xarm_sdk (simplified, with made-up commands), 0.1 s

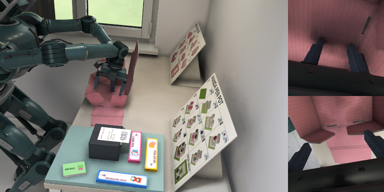R 496 -130 881, -23 2 -97, 97 0 -23, 110. L 508 53 795, 1 1 -100, 0 100 1, 50. Base. Camera 587 -1276 1534, 6 86 -51, 100 -2 8
right.set_servo_cartesian([496.4, -130.5, 880.7, -166.8, -1.3, 90.0])
right.set_gripper_position(850)
left.set_servo_cartesian([508.1, 52.9, 794.8, 179.5, 0.8, -179.8])
left.set_gripper_position(384)
base.move(0.0, 0.0, 0.0)

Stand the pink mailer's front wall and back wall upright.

right.set_servo_cartesian([477.4, -130.3, 868.7, -167.9, -1.2, 90.5])
left.set_servo_cartesian([506.8, 54.3, 775.6, 177.8, 0.3, -180.0])
left.set_gripper_position(391)
